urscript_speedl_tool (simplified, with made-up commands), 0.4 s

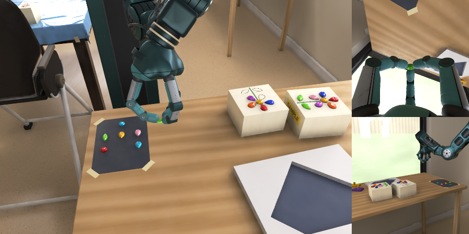R -44 363 416, 3 92 -40, 100 -1 5, 14, tips 0 -15 136, 13 8 136, -13 8 136. Base. Camera 1299, -3 64 76, 100 5 0

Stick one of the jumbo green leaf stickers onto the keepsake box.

speedl(in_tool([-0.063, 0.210, 0.027, -0.69, -0.41, 1.35]), a=5)
rq_move(255)
set_thumb([0.000, 0.000, 0.000])
set_index([0.000, 0.000, 0.000])
set_middle([0.000, 0.000, 0.000])
set_base([0.000, 0.000, 0.000])
